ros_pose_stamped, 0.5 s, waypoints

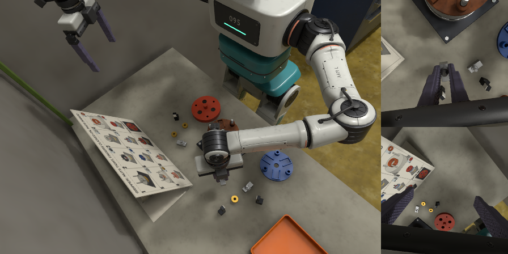R 541 -225 362, 0 0 -100, -82 -58 0, 128. L 511 283 92, -1 0 -100, -85 53 1, 17. Base. Camera 654 481 866, -22 -47 -86, -74 65 -16
right_pose: {position: {x: 0.5408, y: -0.2253, z: 0.3622}, orientation: {x: -0.888, y: 0.460, z: 0.001, w: 0.001}}
right_gripper: {position: 0.1280}
left_pose: {position: {x: 0.5113, y: 0.2831, z: 0.0917}, orientation: {x: 0.484, y: -0.875, z: -0.003, w: 0.004}}
left_gripper: {position: 0.0171}
base: {forward: 0.0000, left: 0.0000, turn_left: 0.000}

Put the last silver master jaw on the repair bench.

right_pose: {position: {x: 0.5407, y: -0.2255, z: 0.3622}, orientation: {x: -0.888, y: 0.460, z: 0.001, w: 0.001}}
left_pose: {position: {x: 0.5189, y: 0.2908, z: 0.0224}, orientation: {x: 0.483, y: -0.876, z: -0.001, w: -0.001}}
left_gripper: {position: 0.0001}
